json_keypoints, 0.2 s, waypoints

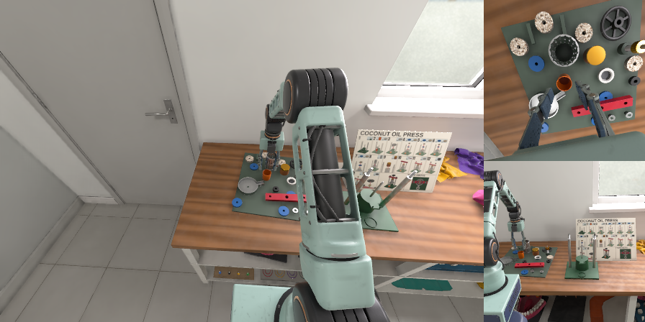R 606 49 101, -1 0 -100, -5 -100 0, 55. Base. Camera 1 139 737, 70 4 -71, 6 -100 0
{"arm": {"points": [607.3, 49.4, 220.8, 607.8, 86.7, 100.8, 604.4, 12.2, 100.9]}, "base": [0.0, 0.0, 0.000]}

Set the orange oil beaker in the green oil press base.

{"arm": {"points": [606.4, 49.5, 221.0, 607.3, 86.7, 101.0, 604.0, 12.1, 101.1]}, "base": [-0.1, -0.1, 0.000]}
